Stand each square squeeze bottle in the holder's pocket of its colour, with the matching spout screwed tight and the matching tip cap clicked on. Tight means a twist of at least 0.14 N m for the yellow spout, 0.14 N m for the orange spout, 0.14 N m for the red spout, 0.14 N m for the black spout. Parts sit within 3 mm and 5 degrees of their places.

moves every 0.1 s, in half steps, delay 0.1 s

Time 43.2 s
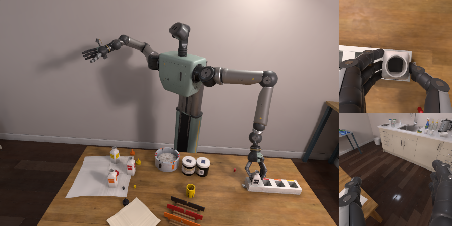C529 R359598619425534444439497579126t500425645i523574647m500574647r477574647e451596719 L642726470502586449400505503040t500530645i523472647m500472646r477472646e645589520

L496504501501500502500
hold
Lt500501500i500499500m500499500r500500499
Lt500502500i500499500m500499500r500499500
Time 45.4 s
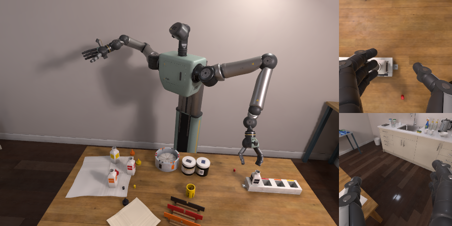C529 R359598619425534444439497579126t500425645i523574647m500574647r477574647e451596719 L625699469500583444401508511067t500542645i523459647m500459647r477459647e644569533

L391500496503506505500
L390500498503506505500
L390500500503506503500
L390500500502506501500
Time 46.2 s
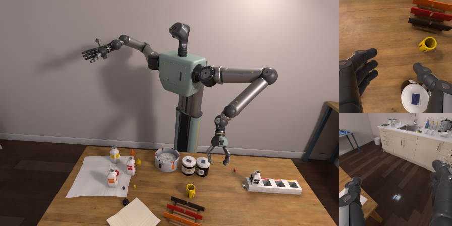C529 R359598619425534444439497579126t500425645i523574647m500574647r477574647e451596719 L576698469492584446402503520067t500542645i523459647m500459647r477459647e641586515

L389500510498508501500
L390500513498508499500
L401500514498506499500
L409500514498504499500e398598428
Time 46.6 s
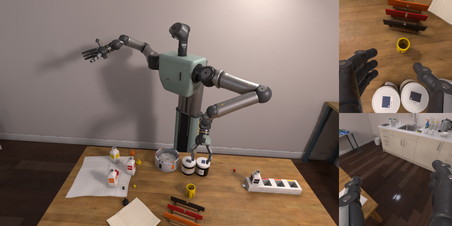C529 R359598619425534444439497579126t500425645i523574647m500574647r477574647e451596719 L551698472488583446403502525067t500542645i523459647m500459647r477459647e630608499

L421500513498504499500e391564436
L441498510e404516442
L460500510500502500500e425478456
L469500508e434464463
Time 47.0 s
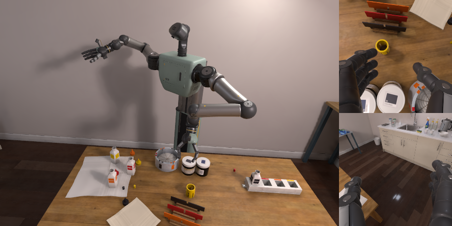C529 R359598618425534444439497579126t500425645i523574647m500574647r477574647e451596719 L534698475486583446404502528067t500542645i523459647m500459647r477459647e609621486

L473500507e434468469
L469500506500502500500e435472473
L465500507e432474477
L442500515498504499500e392466470
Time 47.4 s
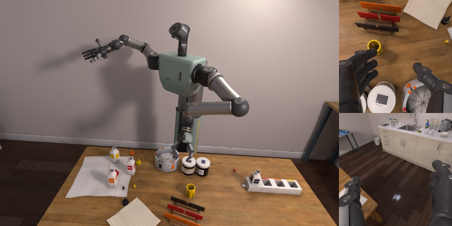C529 R359598619425534444439497579126t500425645i523574647m500574647r477574647e451596719 L526698476485583446405502530067t500542645i523459647m500459647r477459647e595614479

L413498521498506499500e351458477
L397498525498506499500e337456487
L394500530500506500500e343450506
L393498532499506502500e347442521
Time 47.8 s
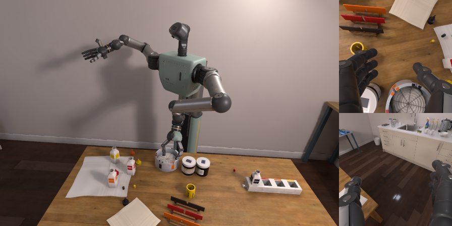C529 R359598619425534444439497579126t500425645i523574647m500574647r477574647e451596719 L509698480483582445406502533067t500542645i523459647m500459647r477459647e566606474

L395496533499506502500e357442537
L399498534500506500500e370448549
L401500534500508500500e390472550
L400500538497508503500e412498546
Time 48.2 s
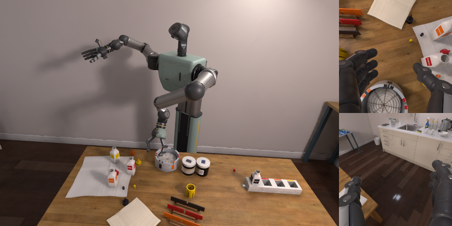C529 R359598619425534444439497579126t500425645i523574647m500574647r477574647e452596720 L485698487480581445407502537067t500542645i523459647m500459647r477459647e534594482

L402502539497506503500e423516545
L401504541499506504500e429520546
L401506543498506506500e434518550
L402506545496508507500
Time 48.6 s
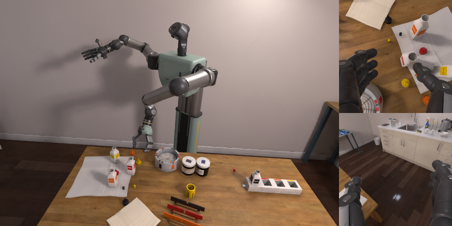C529 R359598619425534444439497579126t500425645i523574647m500574647r477574647e452596720 L462699496476580445409502542067t500542645i523459647m500459647r477459647e516595493

L403508548496508505500
L405510548499506504500
L405512548499506504500
L408512547500508500500e454536562
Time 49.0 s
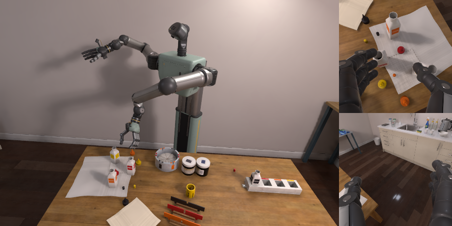C529 R359598619425534444439497579126t500425645i523574647m500574647r477574647e452596720 L440702506471578445411500546067t500542645i523459647m500459647r477459647e502600505

L414512547502506494500
L434514535501506496500
L456516525e481532536
L480512511
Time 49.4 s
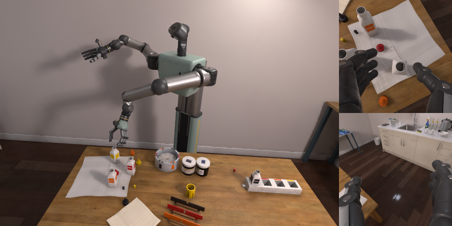C529 R359598619425534444439497579126t500425645i523574647m500574647r477574647e452596720 L421705516471579446413502550067t500542645i523459647m500459647r477459647e493607520

hold
L504498499499502502500
L504498499
L502500499t500499500i500501500m500501500r500501500
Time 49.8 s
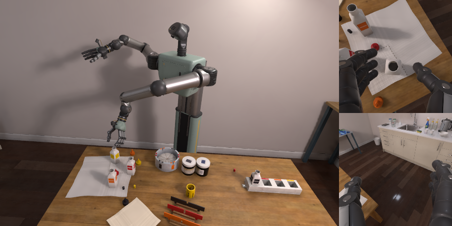C529 R359598619425534444439497579126t500425645i523574647m500574647r477574647e452596720 L418707517470579447414501551067t500542645i523459647m500459647r477459647e492610522

L502516499t500496500i500504500m500505500r500505500e502520501
L504536499i500502500m500502500r500502500e503540503
L507552498t500499500e507558504
L507558498498500499500t500498500i500503500m500502500r500502500e514570502
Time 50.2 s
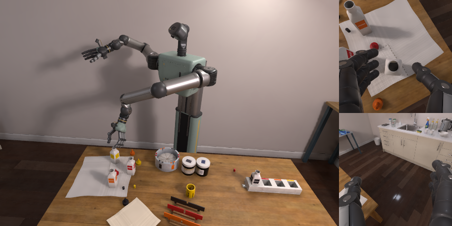C529 R359598619425534444439497579126t500425645i523574647m500574647r477574647e452596720 L418711517470579447414501551062t500540645i523461647m500461647r477461647e492614521

L507558498t500494499m500504499r500504499e515566504
L507554498t500499500i500501500m500501500r500501500e512554508
L504544501i500501500m500501500r500501500e510544509
L504536501t500501500e507534510
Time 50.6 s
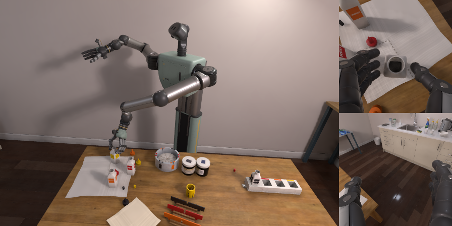C529 R359598619425534444439497579126t500425645i523574647m500574647r477574647e452596720 L418724516470579446414502551056t500537645i523463647m500464646r477464646e495628522

L502520501
L502506501
hold
hold
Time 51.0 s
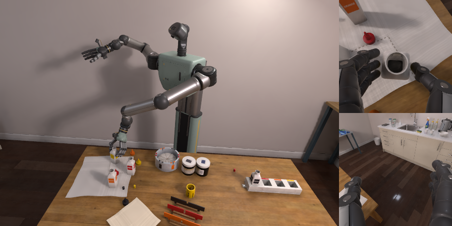C529 R359598619425534444439497579126t500425645i523574647m500574647r477574647e452596720 L418729516470579446414502551057t500538645i523463647m500464646r477464646e496633524

hold
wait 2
L506496500
hold
hold
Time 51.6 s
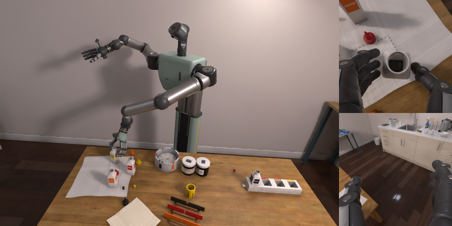C529 R359598619425534444439497579126t500425645i523574647m500574647r477574647e452596720 L419729516470579446414502551057t500538645i523463647m500464646r477464646e497633523

hold
Lt500497500i500503499m500503500r500503500
Lt500495500i500505499m500505500r500505500
Li500505500m500505500r500505500
Lt500495500i500505500m500505500r500505500
Lt500495500i500504500m500505500r500505500
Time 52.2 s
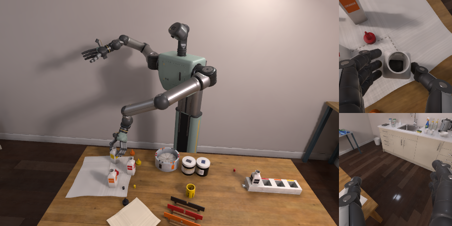C529 R359598619425534444439497579126t500425645i523574647m500574647r477574647e452596720 L419729516470579446414502551050t500535645i523467646m500467647r477467647e497633523

Lt500495500i500505500m500505500r500505500
Lt500499500i500505500m500505500r500505500
Lt500498500i500501500m500501500r500501500
Lt500491498i500502499m500503499r500503499
Lt500484496i500505499m500505499r500505499
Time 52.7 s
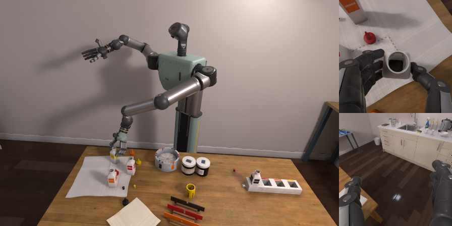C529 R359598619425534444439497579126t500425645i523574647m500574647r477574647e452596720 L419729516470579446414502551044t500533645i523472647m500472647r477472647e497633523

Lt500482495i500507498m500508498r500508498
Li500508498
Li500509498m500510498r500510498
hold
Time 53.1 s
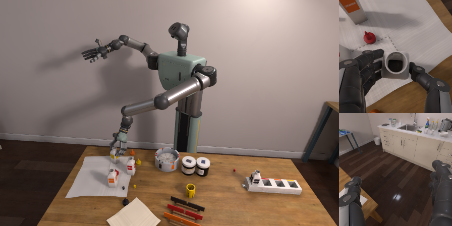C529 R359598619425534444439497579126t500425645i523574647m500574647r477574647e452596720 L419729516470579446414502551040t500529644i523472646m500472647r477472647e497633523

hold
L510466488499498502500
L517430469499494504500
L531412442498486508500
L543408421497478510500
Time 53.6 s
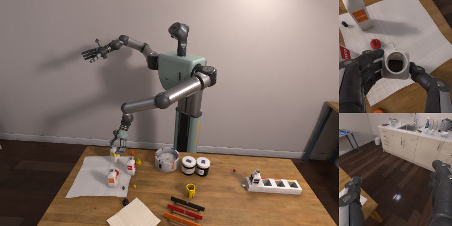C529 R359598619425534444439497579126t500425645i523574647m500574647r477574647e452596720 L421719512470578445412500548040t500529645i523472646m500472647r477472647e498629518

L551408406495476509500
L556414404496474505500e527436447
L564428399499474502500e523412455
L572444398500474500500e525406461
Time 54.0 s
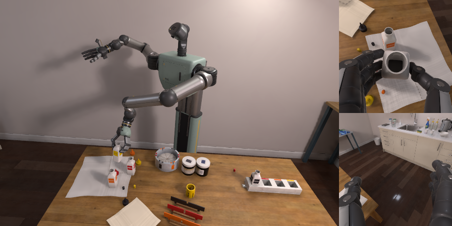C529 R359598619425534444439497579126t500425645i523574647m500574647r477574647e452596720 L432701492476575438405496532040t500529644i523472646m500472647r477472647e505617504

L584460395500474500500e531410465
L590472392501474498500e543432464
L596486396501476496500e556470457
L599494399501476498500e562488455
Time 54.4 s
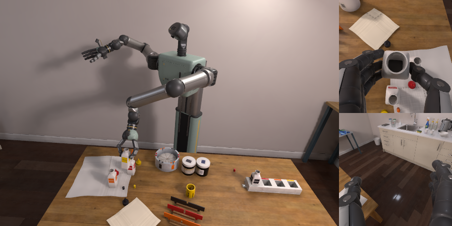C529 R359598619425534444439497579126t500425645i523574647m500574647r477574647e452596720 L450693468488575435401496513040t500529645i523472646m500472647r477472647e513598494

L602498402501476498500
L605498409501476498500
L611498415501476498500
L616498420501476498500
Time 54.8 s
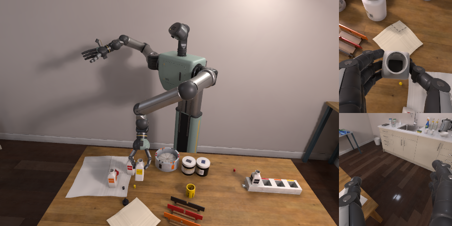C529 R359598619425534444439497579126t500425645i523574647m500574647r477574647e452596720 L473693447501576435400497495040t500529644i523472646m500472647r477472647e528596484

L618498427501476498500
L623498431501476498500
L624498437501478498500
L627498440502476499500
